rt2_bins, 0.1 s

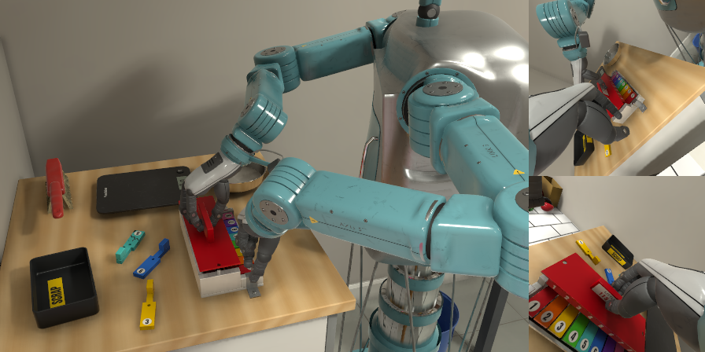R 439 184 82, 7 -2 -100, 90 43 5, 8, tips 15 34 124, 24 58 126, 6 57 126. L 330 338 111, 16 7 -98, -40 92 0, 9, tips 15 -30 124, 15 -64 126, 7 -43 74. Base. Camera 233 975 641, 10 -86 -49, -99 -12 0

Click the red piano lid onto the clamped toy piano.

0 128 128 126 128 128 128 255 128 128 128 128 128 128 128 128 128 128 128 128 128 128 128 232 128 128 128 128 128 128 128 128 128 128 128 128
